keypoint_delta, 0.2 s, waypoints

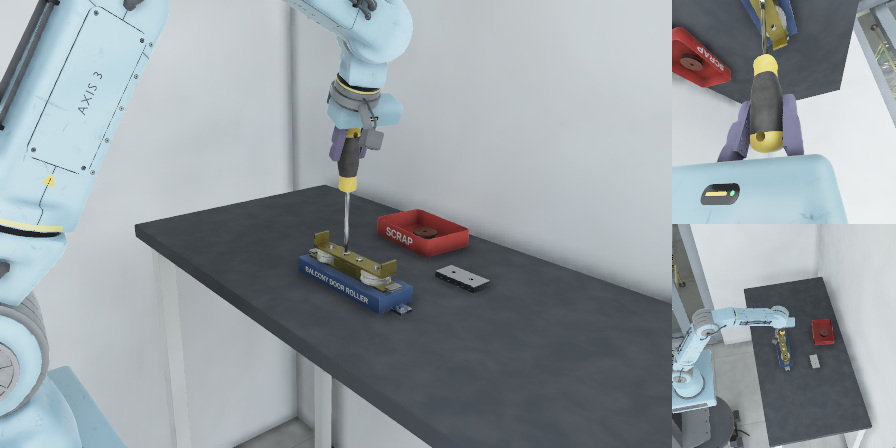R 6 195 879, -22 91 35, -87 -2 -50, 33. Base. Camera 412, 0 33 94, 100 -1 0

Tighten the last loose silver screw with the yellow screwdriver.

R498507499478499485533501520 B500500500
